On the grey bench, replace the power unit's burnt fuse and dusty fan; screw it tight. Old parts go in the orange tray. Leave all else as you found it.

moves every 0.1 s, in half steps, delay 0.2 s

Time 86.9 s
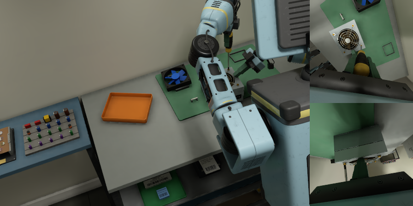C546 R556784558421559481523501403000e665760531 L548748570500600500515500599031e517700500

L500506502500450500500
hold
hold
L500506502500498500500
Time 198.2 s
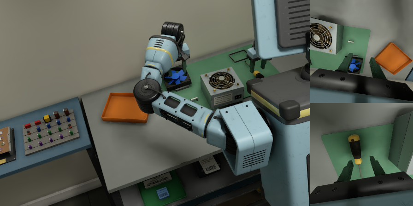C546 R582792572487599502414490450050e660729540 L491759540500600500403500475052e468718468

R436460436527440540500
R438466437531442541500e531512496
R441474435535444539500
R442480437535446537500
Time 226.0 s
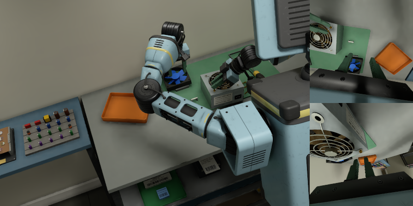C546 R528778537429571507491500400017e643726539 L491759540500600500403500475052e467718468

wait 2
R500514498
R501528494
R501528494
R500520498
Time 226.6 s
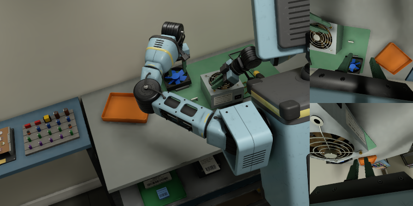C546 R528780537430571506491500400017e643726539 L491759540500600500403500475052e467718468

hold
hold
hold
R500500500500500500491
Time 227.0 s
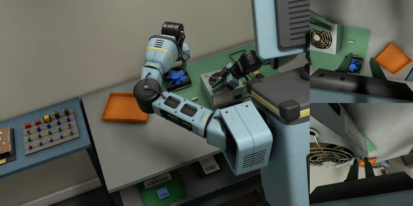C546 R528783536429571506491500400017e642729538 L491759540500600500403500475052e467718468

hold
hold
R500500500500500500497
hold
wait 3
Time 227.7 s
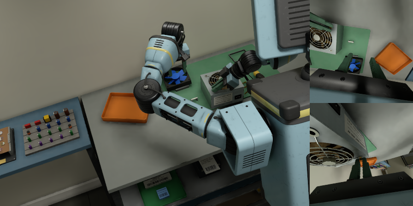C546 R528783536429571506491500400008e642729538 L491759540500600500403500475052e467718468

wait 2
R500500500500484498500
R500500498500470498500
R500500498498468500500
R500498498498472502500e500508498
R500492498500482502500
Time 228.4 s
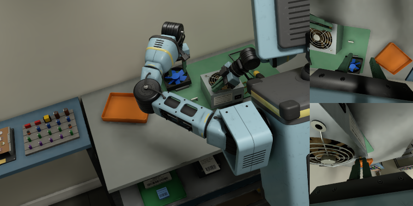C546 R528783536430571495507500400008e642729538 L491759540500600500403500475052e467718468

R500488498
hold
hold
hold
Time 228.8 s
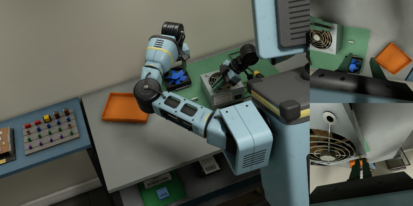C546 R529782536430571489515500401008e643729538 L491759540500600500403500475052e468718468

R500474502500516500500
R501450504498534498500
R510446514486548496500
R521464525468558495500
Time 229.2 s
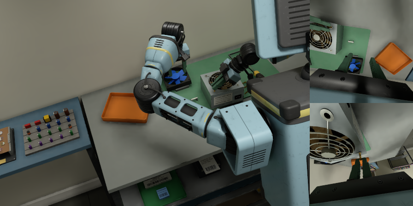C546 R529776536429571497503499400008e643723539 L491759541500600500403500475052e468718468

R535482541446568496500
R547496553430574496500e538508505
R552506558424578493500e536508505
R553504556424580493500e536508503
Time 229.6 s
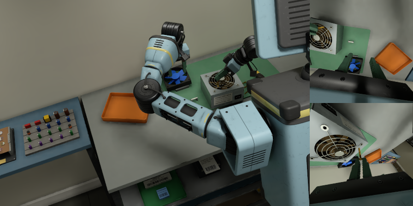C546 R536771544433574504456464417008e649720539 L491759540500600500403500475052e468718468

R555508554424582491500e534508503
R555506554427584490500e532502501
R555508552429584488500e522500501
R555504550431584486500e522494499
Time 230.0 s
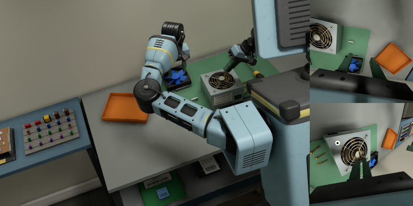C546 R546773555438579499424440476008e654721540 L491759540500600500403500475052e468718468

R556506548433586486500e520492499
R555508550436588485500
R554526548438588483500
R550552544442586482500
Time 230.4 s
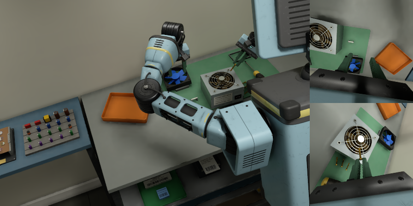C546 R558774566444583495430456556008e659721540 L491759540500600500403500475052e468718468

R538584534456566486500e496530499
R525604522471544492500e490544499
R516602512483528494500
R509582509490516497500
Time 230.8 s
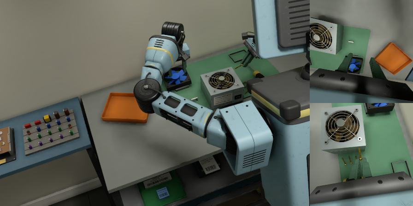C546 R568788575450586491470492595008e660724540 L491759540500600500403500475052e468718468

R503558505496508497500
R502536502500504500500
R502526500500502500500
R502526500
